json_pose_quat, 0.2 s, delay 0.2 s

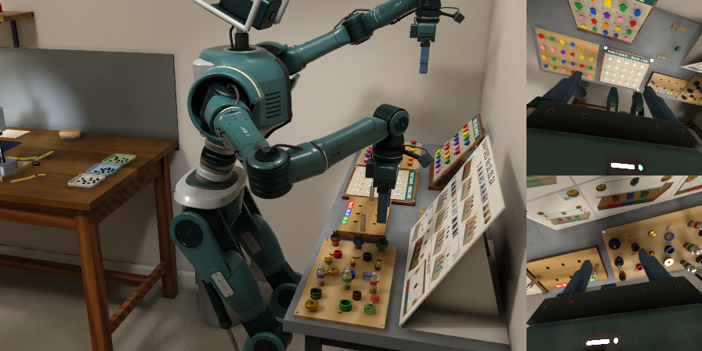R 441 -275 105, -1 1 -100, -2 -100 -1, 82. L 501 226 343, 0 0 -100, 0 -100 0, 110. Base. Camera 500 -1527 655, -25 90 -36, 97 26 -1
{"right": {"position": [0.441, -0.275, 0.105], "rotation": [0.003, -1.000, 0.010, 0.004], "gripper": 0.082}, "left": {"position": [0.501, 0.226, 0.343], "rotation": [0.000, 1.000, 0.000, 0.001], "gripper": 0.110}, "base": [0.000, 0.000, 0.000]}

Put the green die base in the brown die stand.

{"right": {"position": [0.442, -0.276, 0.063], "rotation": [0.000, -1.000, 0.010, 0.000], "gripper": 0.038}}
